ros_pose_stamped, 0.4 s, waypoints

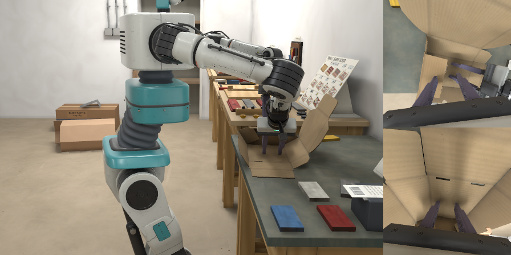R 465 -34 799, 22 58 -78, -94 35 0, 46. L 473 10 886, -7 -18 -98, 0 -98 18, 60. Base. Camera -198 -1328 1225, 26 94 -23, 96 -26 0
right_pose: {position: {x: 0.4648, y: -0.0341, z: 0.7995}, orientation: {x: -0.537, y: 0.776, z: 0.187, w: 0.273}}
right_gripper: {position: 0.0459}
left_pose: {position: {x: 0.4728, y: 0.0095, z: 0.8856}, orientation: {x: 0.996, y: -0.003, z: -0.033, w: 0.088}}
left_gripper: {position: 0.0602}
base: {forward: 0.0000, left: 0.0000, turn_left: 0.000}

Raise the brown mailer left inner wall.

right_pose: {position: {x: 0.4615, y: -0.0347, z: 0.7877}, orientation: {x: -0.540, y: 0.777, z: 0.186, w: 0.263}}
right_gripper: {position: 0.0464}
left_pose: {position: {x: 0.4838, y: 0.0156, z: 0.9335}, orientation: {x: 0.982, y: 0.146, z: -0.060, w: 0.102}}
left_gripper: {position: 0.0604}
